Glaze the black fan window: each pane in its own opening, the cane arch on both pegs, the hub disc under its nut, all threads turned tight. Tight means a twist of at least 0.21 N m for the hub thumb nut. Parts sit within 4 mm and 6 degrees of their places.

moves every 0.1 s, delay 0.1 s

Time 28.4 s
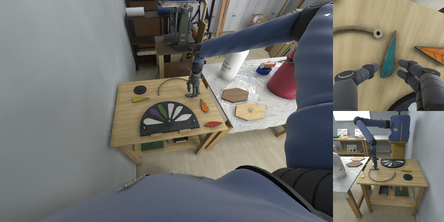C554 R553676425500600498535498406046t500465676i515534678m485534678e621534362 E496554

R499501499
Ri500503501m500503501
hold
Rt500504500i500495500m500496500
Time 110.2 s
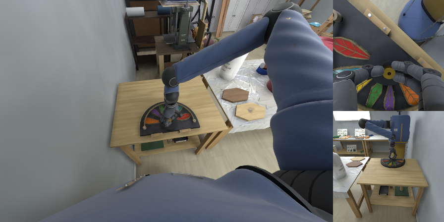C554 R504670353500600500417500444017t500479658i515516659m485521660e599538373 E496554

R499499497500546500500
R499499497500546500500e505509499
R498499497500547500500
R498498498500547500500e503507499
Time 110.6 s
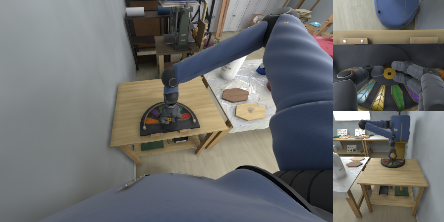C554 R504670353500600500401500511017t500479658i515516659m485521660e599541373 E496554

R498498498500546500500
R498499499500546500500e504505500
R498499499500545500500
R498499499500538500500
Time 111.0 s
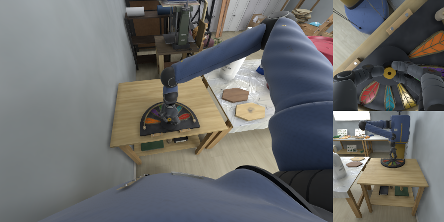C554 R503672353500600500431500573017t500479658i515516659m485521660e599545374 E496554

R499499499500528500500t500505497i500498500m500491497
R499498499500516500500
hold
hold
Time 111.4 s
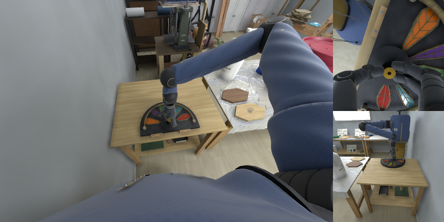C554 R503671353500600500454500589017t500479658i515516660m485521660e600547373 E496554

R500499499500499500500t500504498i500499500m500493497
R500499499500497500500t500502499m500497499
R500499499500493500500t500499500i500501500m500501500e502496499
R501499499500486500500t500498500i500502500m500502500
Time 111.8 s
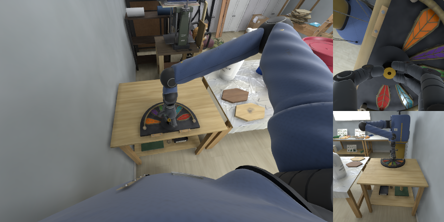C554 R503671353500600500449500586018t500478658i515516660m485521661e600546373 E496554

R501498500500472500500t500497500i500504500m500503500
R501498500500460500500t500496500i500504500m500504500
R501498500500455500500m500503500e501493499
R501498500501454500500t500499500m500501500
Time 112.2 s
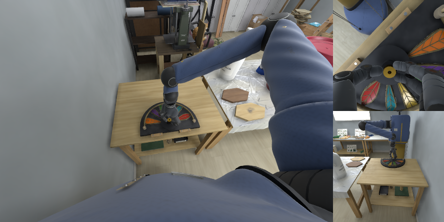C554 R504671353500600500412500547026t500474658i515520660m485525661e600543373 E496554

R501498500501453500500
R500499500500453500500e501496498
R499499501500453500500
R499498500500454500500i500502500e499494499
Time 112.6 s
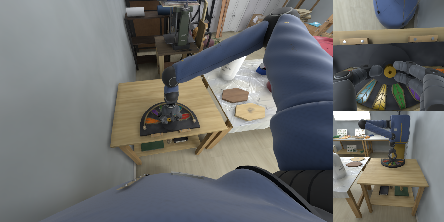C554 R504669354500600500403500478026t500475658i515521660m485525661e600539373 E496554

R499498500500454499500i500503500
R499499499501453499500m500499499e496493501
R498499499501453500500
R498498500500454500500e500493499
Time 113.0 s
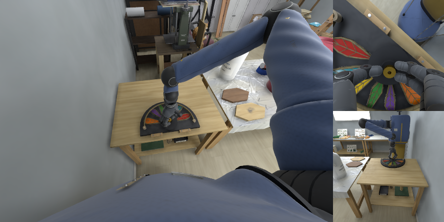C554 R504670354500600500441500419027t500475658i515524660m485525660e598537373 E496554

R499499499500454500500
R499499499500453500500e499493499
R499498500500453500500
R498499499500454500500
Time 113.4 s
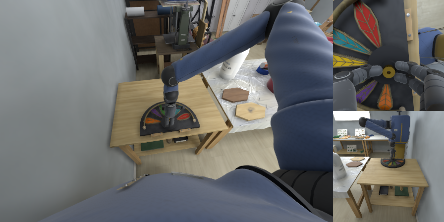C554 R504669354500600500508500400027t500475658i515524660m485524660e596532373 E496554

R499500498500454500500e497494500
R499499499501454500500
R498498499501454500500
R499499498500453500500e497494499
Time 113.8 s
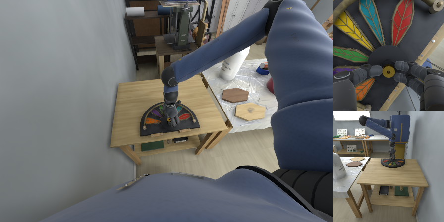C554 R504670354500600500571500430027t500474658i515524660m485524660e594530374 E496554

R499499498500453500500
R499498498500454500500
R499499498500454500500e497493499
R499499499501453500500
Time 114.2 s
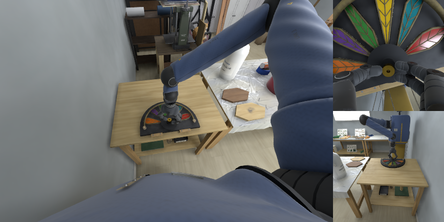C554 R503670353500600500600500494027t500474659i515524660m485524660e592526374 E496554

R499498499501453500500
R499498498500454500500e497493499
R500499498500454500500
R500499499500453500500
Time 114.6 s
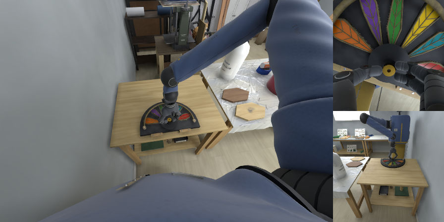C554 R504670353500600500580500561027t500474659i515524660m485524660e590522373 E496554

R500499499500453500500e497493499
R500499499500454500500
R500499499500457500500
R499499499500466500500
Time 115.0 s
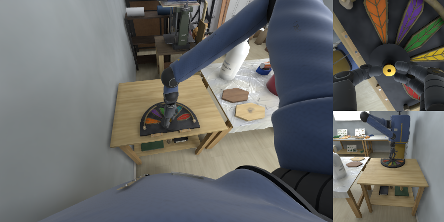C554 R504670353500600500522500598027t500474659i515524660m485524660e588520373 E496554

R499498499500477500500e498495499
R500499499500489500500
R500499499
hold
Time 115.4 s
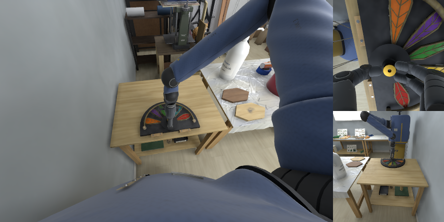C554 R504670353500600500501500600027t500474659i515524660m485524660e587518373 E496554

R499499499501500500500
hold
hold
R499498499500501500500t500505500i500495500m500495500
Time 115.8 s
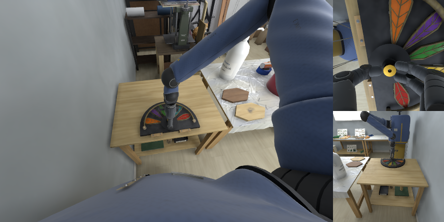C554 R504670353500600500501500600027t500474659i515524660m485524660e587518373 E496554

R499498499500503500500
R499499499500507499500t500505500i500495500
R499499499500513499500t500499500i500501499m500495500
R499499499500527500500t500498500m500495500
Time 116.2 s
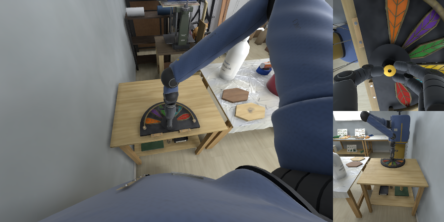C554 R504670353500600500512500599020t500478659i515522661m485519660e587519373 E496554

R499499499500541500500m500495500e508509500
R498499499500546500500t500502498i500497499m500499499
R498499499500546500500t500506497i500494498m500498498e508509501
R498499500500546500500t500509496i500492498m500496497
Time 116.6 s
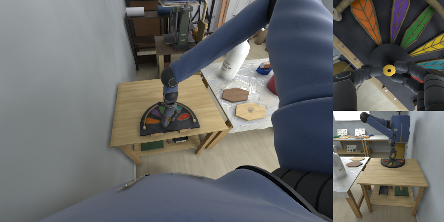C554 R504670353500600500570500571019t500478658i515521659m485517660e589522373 E496554

R498499500500547500500i500493498e507509500
R499499500500547500500t500508497m500495498
R500499501500547500500i500493498m500495498
R500499501500547500500e507508500
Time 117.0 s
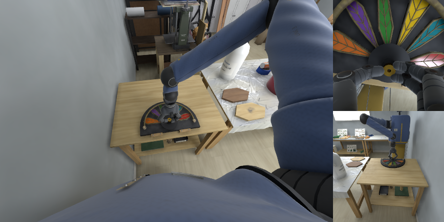C554 R503670353500600500600500507016t500479658i515519659m485516659e592526374 E496554

R500499501500547500500
R500499501500546500500
R501499501500546500500e507508499
R501499500500547500500
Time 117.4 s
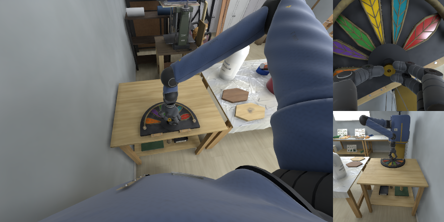C554 R503671354500600500580500441016t500479658i515519660m485515659e593530374 E496554

R501499500500547500500
R502499500500547500500e508508498
R502499500500547500500
R502498499499546500500
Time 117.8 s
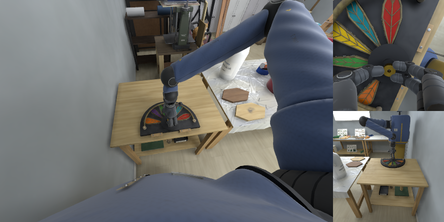C554 R503669354500600501521501402016t500479658i515519660m485516659e595532374 E496554

R502499499499546500500e508508499
R502499498500546500500
R502499498500547500500
R502498498500547500500e509507499
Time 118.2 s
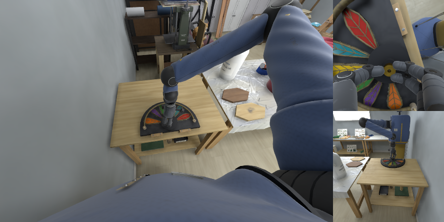C554 R504670354500600500452500412016t500479658i515519660m485516660e598536373 E496554

R502499497500546500500
R502499497500546500500e507508498
R502498497500547500500
R501498496500547500500e507506499
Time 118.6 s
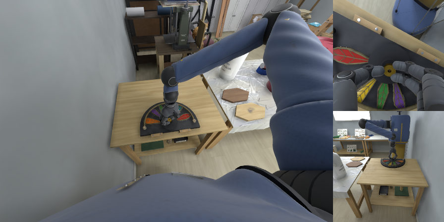C554 R504669354500600500406500465016t500480658i515519660m485516660e599538373 E496554

R501499496500546500500i500493496e506507499
R500499496500546500500e507508499
R500498496500547500500e507507499
R499498497500547500500e506509499
